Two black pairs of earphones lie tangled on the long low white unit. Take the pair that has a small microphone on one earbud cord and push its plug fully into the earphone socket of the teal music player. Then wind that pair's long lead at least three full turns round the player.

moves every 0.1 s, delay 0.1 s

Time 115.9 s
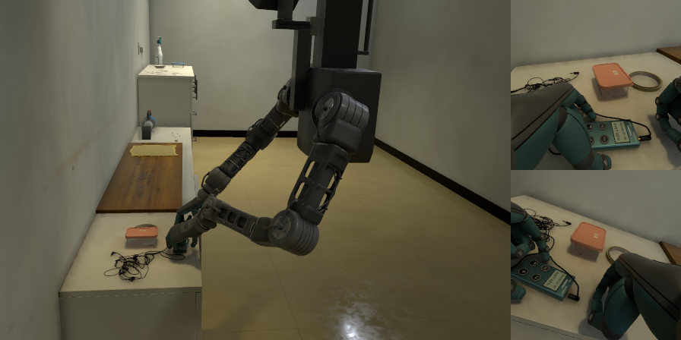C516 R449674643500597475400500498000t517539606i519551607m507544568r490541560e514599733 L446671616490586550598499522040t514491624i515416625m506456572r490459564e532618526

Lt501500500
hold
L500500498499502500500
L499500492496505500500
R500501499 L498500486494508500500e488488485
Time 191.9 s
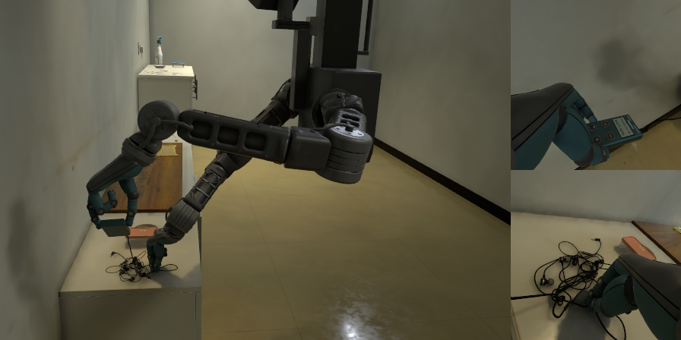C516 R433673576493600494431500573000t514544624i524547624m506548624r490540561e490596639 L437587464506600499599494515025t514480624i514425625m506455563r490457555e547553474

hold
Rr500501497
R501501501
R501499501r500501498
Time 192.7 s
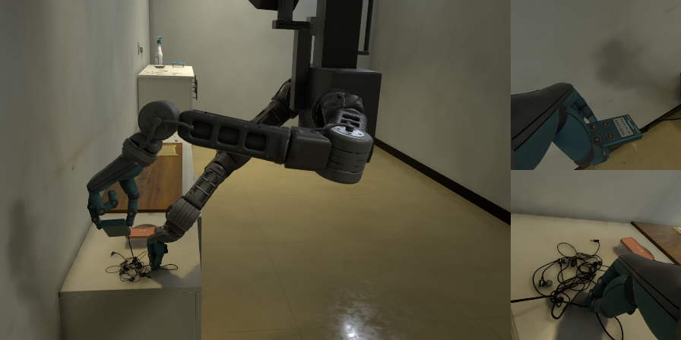C516 R433671576493600494431500573000t514544624i524546624m506548624r490542556e489595640 L437587464506600499599494515025t514480624i514425625m506455563r490457555e547553474

hold
hold
hold
hold
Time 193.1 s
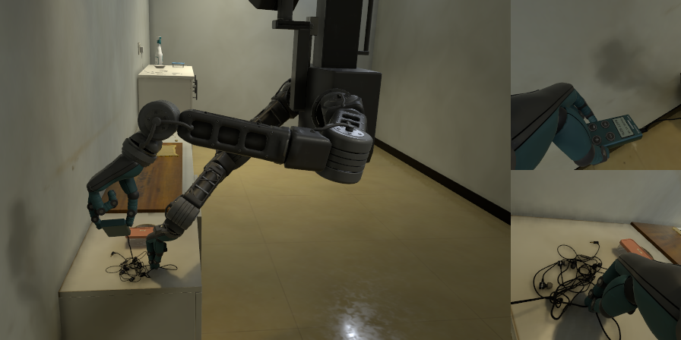C516 R433671576493600494431500573000t514544624i524546624m506548624r490543556e489595640 L437587464506600499599494515025t514480624i514425625m506455563r490457555e547553474

R498498501499497501500e494499510 Lt503473492
R497497504497493502500
R494496507495488503500
R494496509493485503500
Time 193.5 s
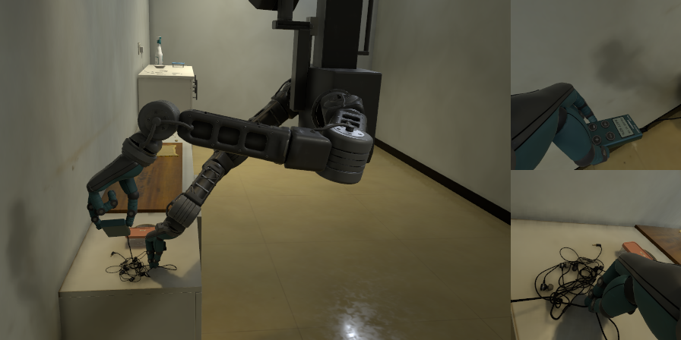C516 R432670577492599489425501566000t514544624i524546624m506548624r490543556e485596648 L437587464506600499599494515025t515480624i514425625m506455563r490457555e547553474

R493496509493484504500
R493496508493484504500
R494495507493483504500
R494495508493483505500e491496538
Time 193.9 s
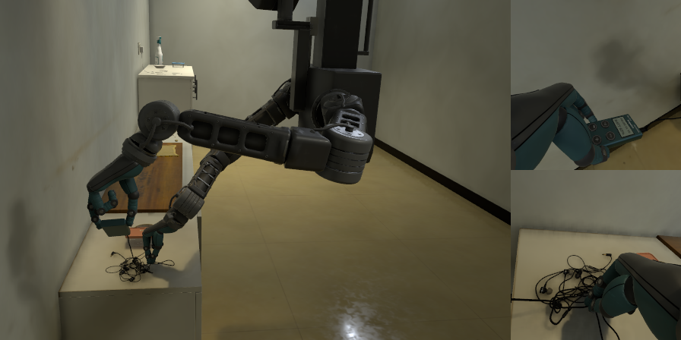C516 R430668580491597479413502549000t514544624i524546624m506548624r490543556e482597661 L437587464506600499599494515025t515480624i514425625m506455563r490457555e547553474

R493495509493484505500
R493495508493484504500
R495496507494486503500
R496498505495490502500
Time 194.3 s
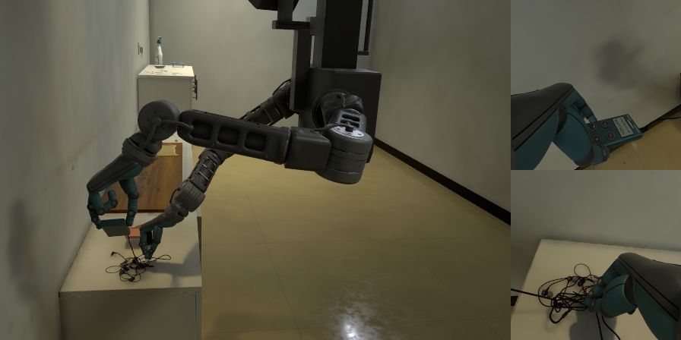C516 R427666583491594467404501527000t514544624i524546624m506548624r490543556e478596675 L437587464506600499599494515025t515480624i514425625m506455563r490457555e547553474

R497500505497495501500
R498503507
R499505508
R499506508
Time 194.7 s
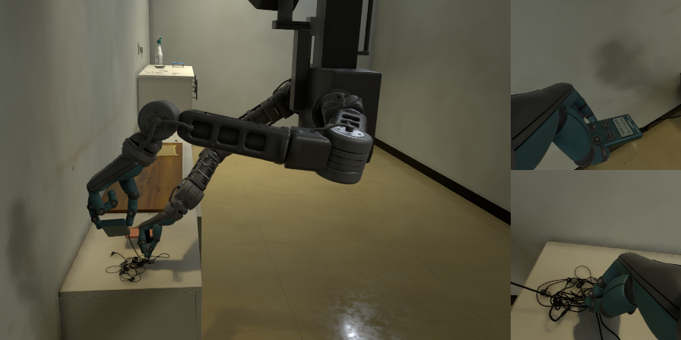C516 R426667586493593463402500520000t514544624i524546624m506548624r490543556e478596683 L437587464506600499599494515025t515480624i514425625m506455563r490457555e547553474

hold
hold
hold
R500500500
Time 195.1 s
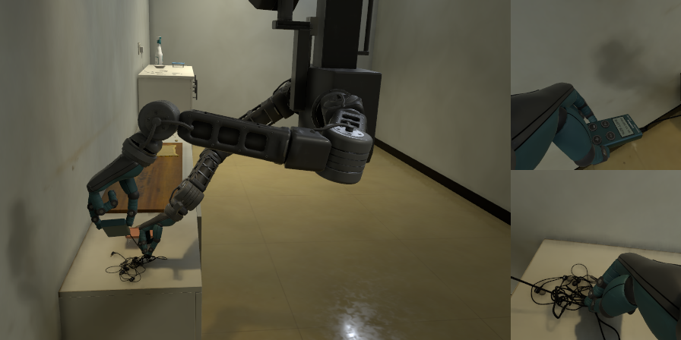C516 R426668587493593463402500520000t514544624i524546624m506548624r490543556e479596683 L437587464506600499599494515025t515480624i514425625m506455563r490457555e547553474

hold
hold
hold
hold
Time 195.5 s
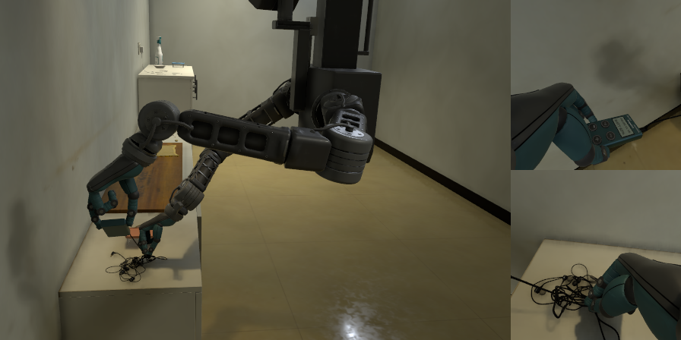C516 R426668587493593463402500520000t514544624i524546624m506548624r490543556e479596683 L437587464506600499599494515025t515480624i514425625m506455563r490457555e547553474

hold
L500497495t502470491i505530491
L501494491t502467490i506533490
L501494492t502467489i505533489
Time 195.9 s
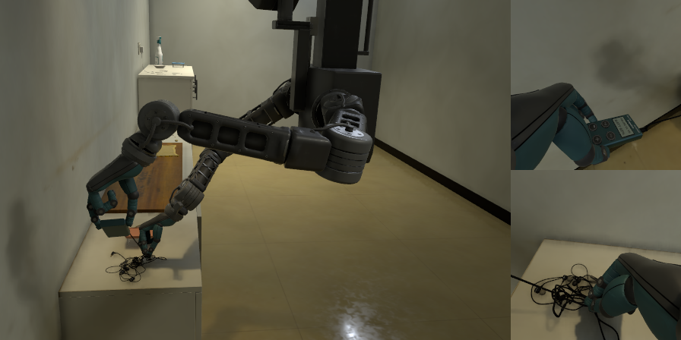C516 R426668587493593463402500520000t514544624i524546624m506548624r490543556e479596683 L438587463506600499599494515025t515480624i515425625m506455563r490457555e547553474

hold
Lt502466489
hold
hold
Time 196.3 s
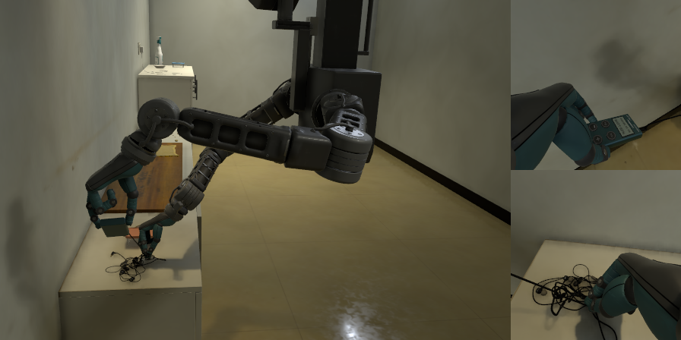C516 R426667587493593463402500520000t514544624i524546624m506548624r490543556e479596683 L438586462506600499599494515025t516480624i514426625m506455563r490457555e547553474

hold
hold
L500496495
L500495493
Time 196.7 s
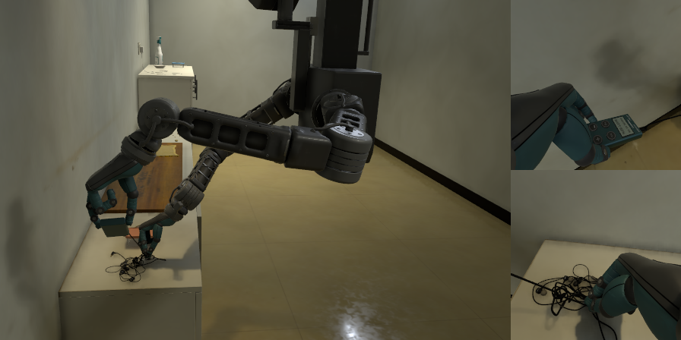C516 R426667586493593463402500520000t514544624i524546624m506548624r490543556e479596683 L438586461506600499599494515025t516480624i514426625m506455563r490457555e547553474

L500495494
hold
Lt499466488i506533489
hold
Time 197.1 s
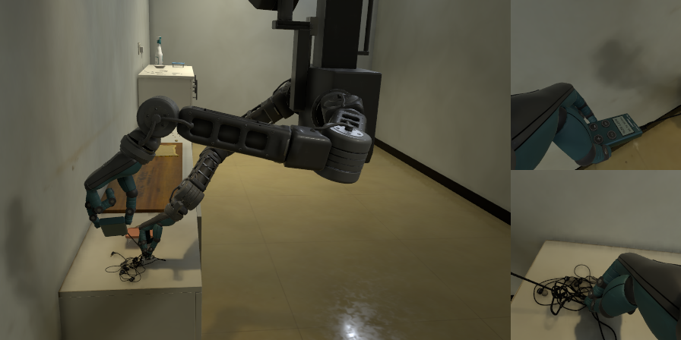C516 R426667586493593463402500520000t514544624i524547624m506548624r490543556e479596683 L438585460506600499599494515025t517480624i514426625m506455563r490457555e547552474

hold
Lt498467489
L501498497
L501496494
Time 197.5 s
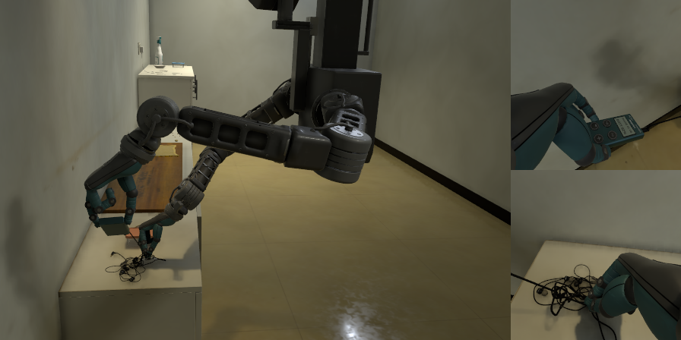C516 R426667586493593463402500520000t514544624i524547624m506548624r490543556e479596683 L438585460506600499599494515024t517479624i517425626m506455563r490457555e547552474

L501495492
L500495493
hold
hold
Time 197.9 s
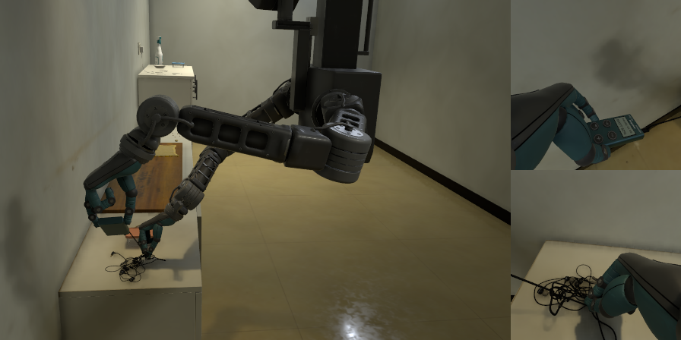C516 R426667586493593463402500520000t514544624i524546624m506548624r490543556e479596683 L438584458506600499599494515024t515479624i517425626m506455563r490457555e547552474

L501498498
hold
Lt502467489
hold
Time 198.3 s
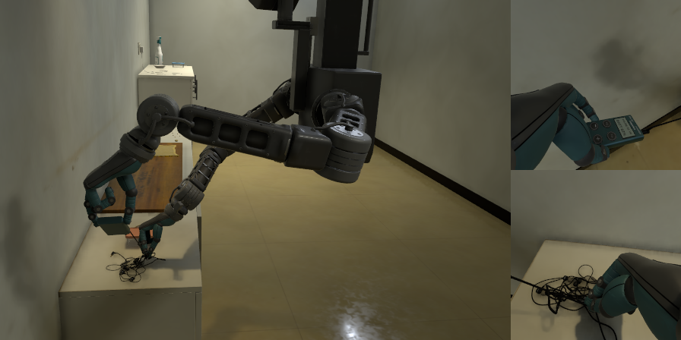C516 R426667586493593463402500520000t514544624i524546624m506548624r490543556e479596683 L438584458506600499599494515024t515479624i517425626m506455563r490457555e547552474

hold
hold
L501497496
L501496494
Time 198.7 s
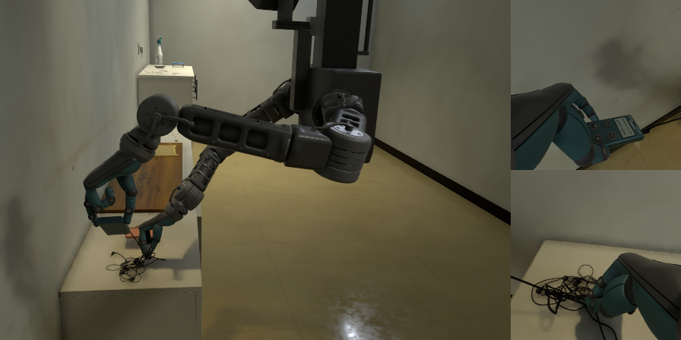C516 R426667586493593463402500520000t514544624i524546624m506548624r490543556e479596683 L438584458506600499599494515024t516479624i517425626m506455563r490457555e547552474

L500496494
L500497496
hold
hold
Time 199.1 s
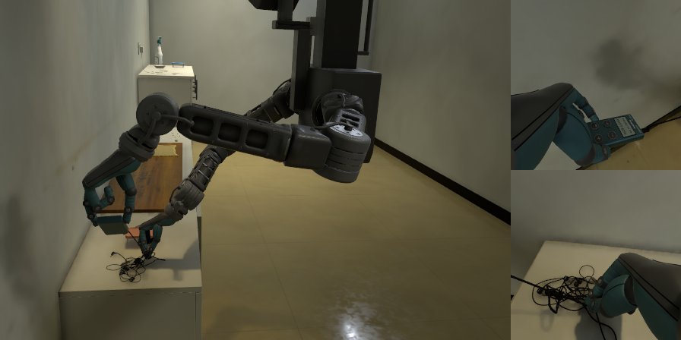C516 R426667586493593463402500520000t514544624i524546624m506548624r490543556e479596683 L438583457506600499599494515024t517479624i517425626m506455563r490457555e546552474

hold
hold
L501496494t502467489
L501495492
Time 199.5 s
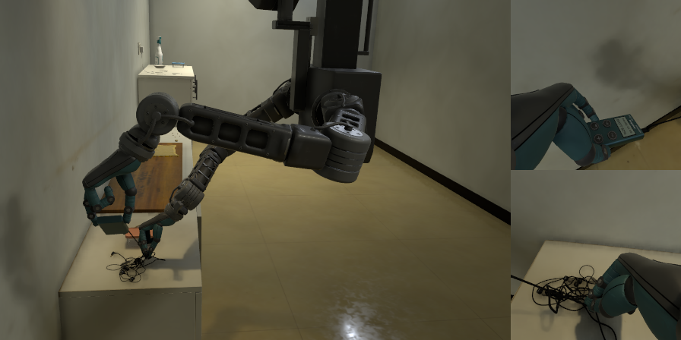C516 R426667586493593463402500520000t514544624i524546624m506548624r490543556e479596683 L438583457506600499599494515024t517479624i517425626m506455563r490457555e546552474

L501495493
hold
hold
R499503504501500500500
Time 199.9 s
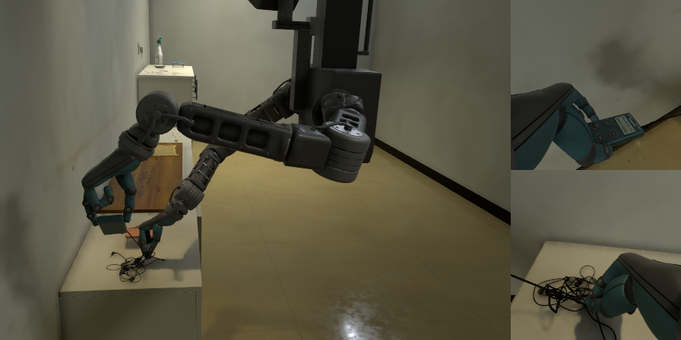C516 R426667586493592463402500520000t514544624i524546624m506548624r490543556e479596683 L438583456506600499599494515025t520480624i517425626m506455563r490457555e546552474

Lt497466489
L500496497499500500500
L500494500495500500500
L499492504491500499500
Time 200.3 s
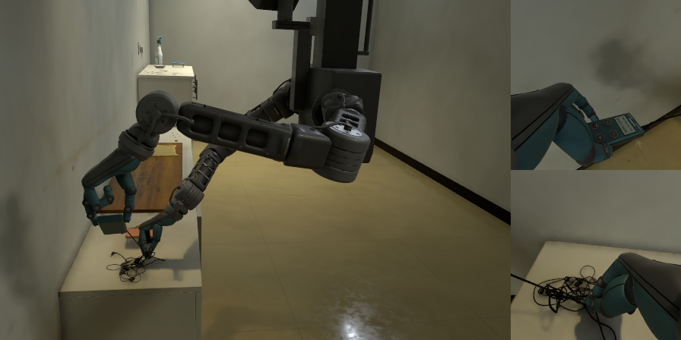C516 R426667586493592463402500520000t514544624i524546624m506548624r490543556e479596683 L438582456507600496599494515025t520480624i517425626m506455563r490457555e546552474

L499490506488500498500
L498491506488500498500
L499493503
L500496500497500499500
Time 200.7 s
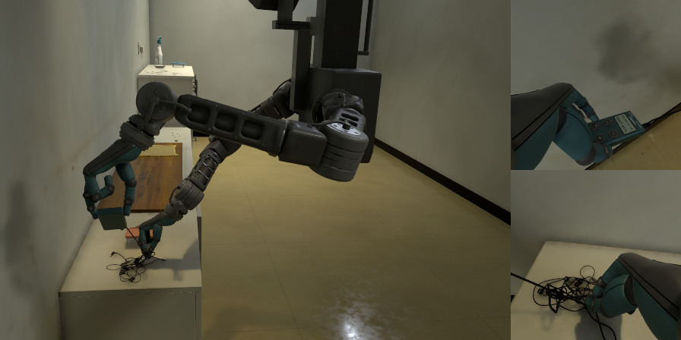C516 R426667586493593463402500520000t514544624i524546624m506548624r490543556e479596683 L437580459509598483599494516024t519480624i517425626m506455563r490457555e545551475

hold
hold
hold
Rt506537478i493482491m498484490 L500500501t497468489i502533489
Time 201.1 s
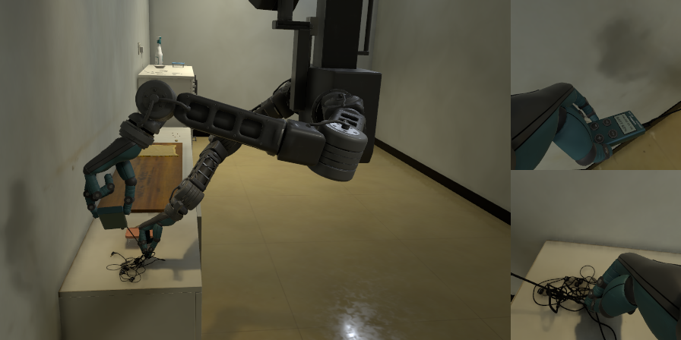C516 R426667586493593463402500520000t514544624i524546624m506548624r490543556e479596683 L438579459510598482599493516024t519480624i517425626m506455563r490457555e544551475

Rt505534481i493484492m499486491 L499502505t497469490i502531490
Rt505532483i494485492m499487492 L499504508t497470491i502530491
R500502503t504530484i494486493m499488493 L499507509t498471491i502529491
R502502504t504529486i494487494 L502513507t500472492i502529492
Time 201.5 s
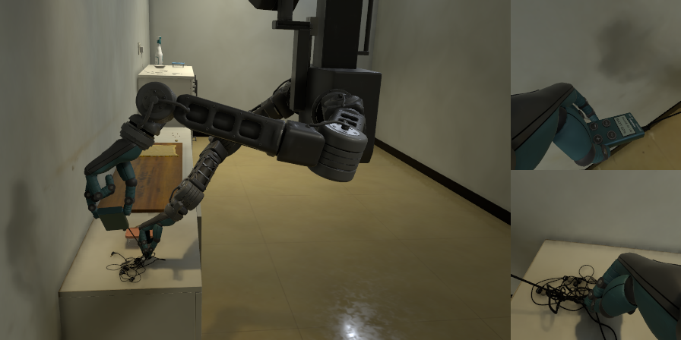C516 R426667587493593463402500520000t514544624i524546624m505548624r490543556e479596683 L437581461510598482599493516024t515479624i517425626m506455563r490457555e545552475

R504502504t504528486m500489494 L504518506
R505502505t504525487i495489494 L504518507
R505502505t504525488i495490495 L503515507
R504501504t504524488m501491495 L501510506t503473492i502528492
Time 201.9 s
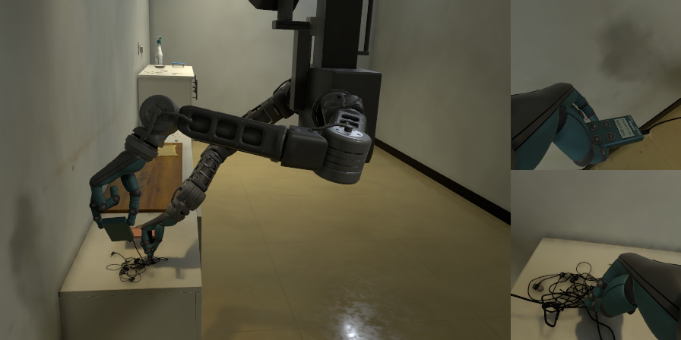C516 R428668589493593463402500520000t514546624i523545624m504547623r490543556e479596686 L439588465510598482599493516025t514479624i517425626m506455563r490457555e547553474

R502501502 L500507504
R501501501 L500503503t504473492
Lt504473493
hold
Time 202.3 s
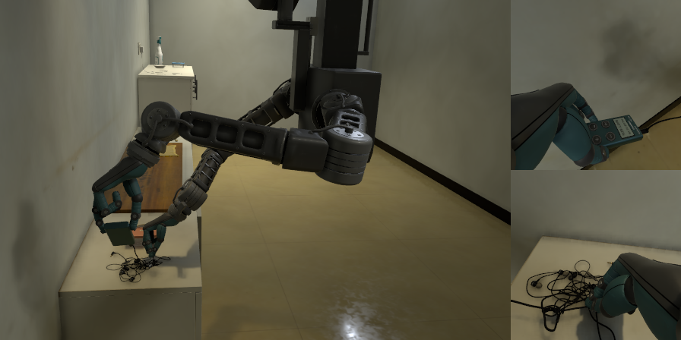C516 R429669590493593463402500520000t513546624i522546624m504547623r490543556e480597686 L439590466510598482599493516025t514480624i515425626m506455563r490457555e548553474

Rt505523489
hold
hold
hold
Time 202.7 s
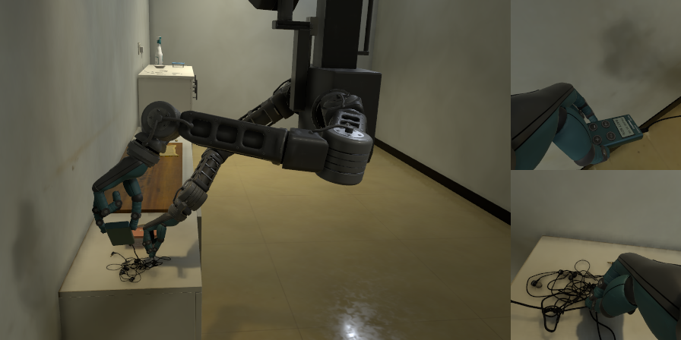C516 R429669590493593463402500520000t513546624i522546624m504547623r490543556e480597686 L439590466510598482599493516025t515480624i515425625m506455563r490457555e548553474

hold
Rm501492495
Rt504514493i499497498m502497497r500500502
Rt502498499i501507501m501507501r500498506
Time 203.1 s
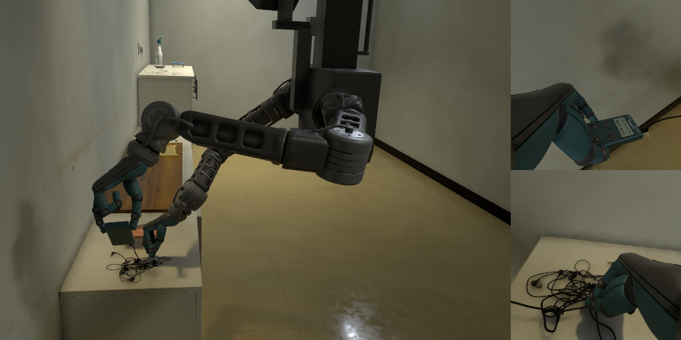C516 R429669590493593463402500520000t515546623i523546624m507548624r490543556e480597686 L439590466510598482599493516025t515480624i515425625m506455563r490457555e548553474

Rt500486501i502514501m500514501r500499507
Rt500483501i500513500m500515502r500500507
Rt501479503i500518502m501516504r500499505
Rt501476504i500518502m501517505
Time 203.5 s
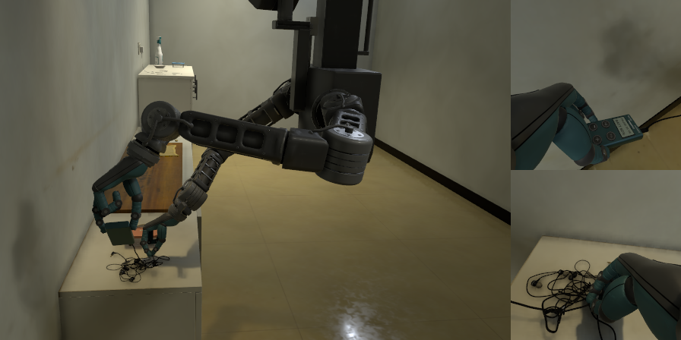C516 R429669590493593463402500520000t515547620i523551622m505553620r490542564e480597686 L439590466510598482599493516025t515480624i515425625m506455563r490457555e548553474

Rt501480503i500516502m501512503
Rt500498501
Rt500505500i500503501m501501501
Ri500500501m500498501
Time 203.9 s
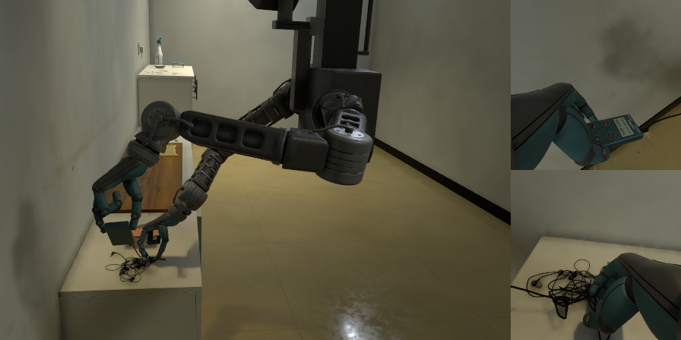C516 R429669590493593463402500520029t515527625i523571625m507571626r490540566e480597686 L439590466510598482599493516025t515480624i515425625m506455563r490457555e548553474

Rt500504500i500497501m500496500
Ri500496500m500495499
Ri500495500m500495499
Ri500496500m500496499
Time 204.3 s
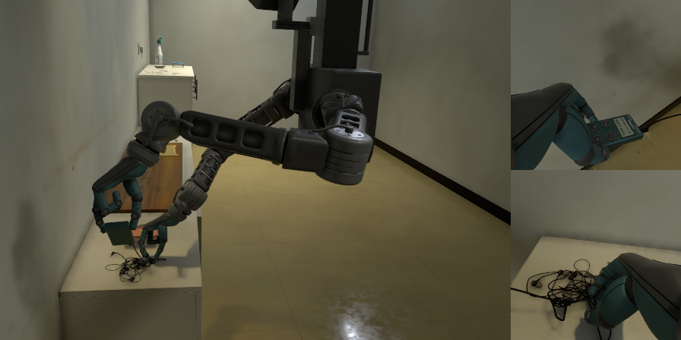C516 R429669590493593463402500520020t515531625i523566626m507566626r490540566e480597686 L439590466510598482599493516025t515480624i515425625m506455563r490457555e548553474

Ri500496500m500497499
Ri500497499m499497499
Rm500499500
R500496500e497496501
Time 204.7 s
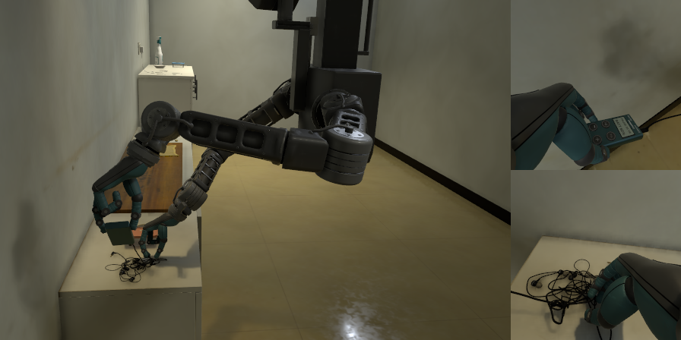C516 R429669590493593463402500520016t515531625i523562625m506562625r490540566e480597686 L439590466510598482599493516025t515480624i515425625m506455563r490457555e548553474

R500491500m500501500e496494502
R499485500e496493504
R499480500e496493505
R500475500e495491506
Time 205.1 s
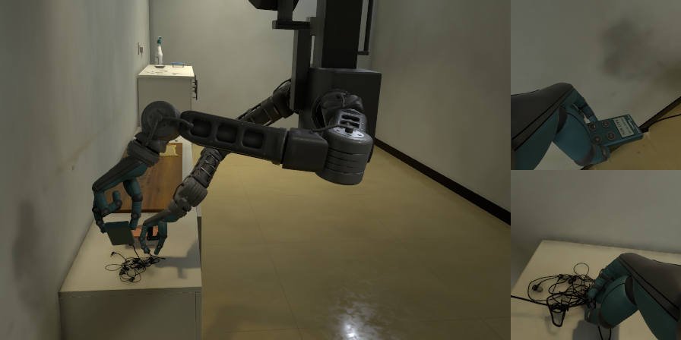C516 R429664590493593463402500520017t515531625i523562625m506563625r490540566e478595687 L439590466510598482599493516025t515480624i515425625m506455563r490457555e548553474

R500472500e494490506 Lt504473492i503527492
R500479499i500501500e496492504
R500491500
hold
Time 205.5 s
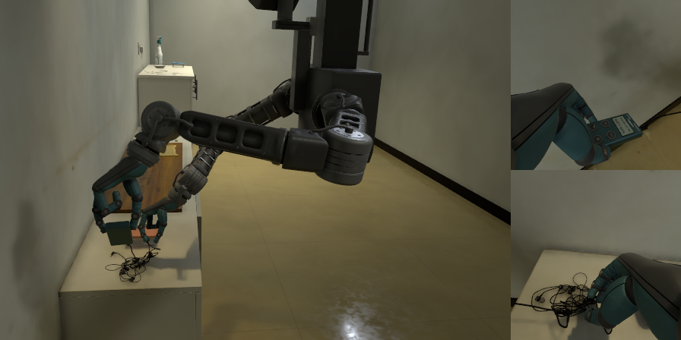C516 R429655590493593463402500520017t515531625i523562625m506563625r490540566e476591690 L439590466510598482599493516025t517480624i514425625m506455563r490457555e548553474

hold
R500500499
Lt500473493
hold
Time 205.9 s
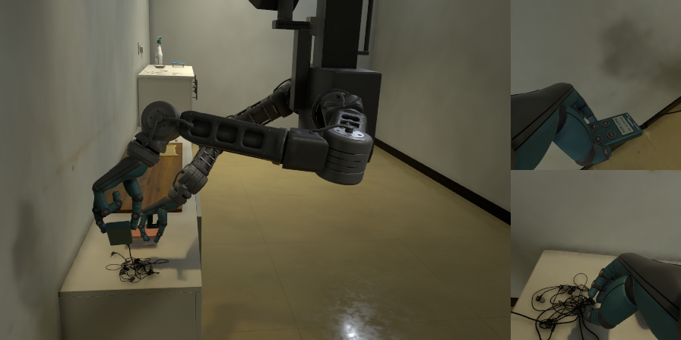C516 R429655590493593463402500520017t515531625i523563625m506563625r490540566e476591690 L439590466510598482599493516025t517480624i514425625m506455563r490457555e548553474

hold
hold
hold
Rt514506499i501511502m500505502r500500501
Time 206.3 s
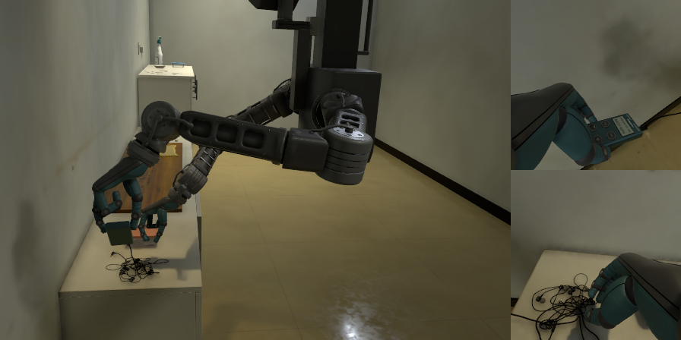C516 R429655590493593463402500520017t515531625i523563625m506563625r490540566e476591689 L439590466510598482599493516025t516480625i514426625m506455563r490457555e548553474

Rt538523491i503540498m501528506r500499516
Rt548540476i503559487m500558499r497525547
Rt535553462i502564472m498570484r493576547 Lt500472492
Rt504554456i500537479m497554478r493598518
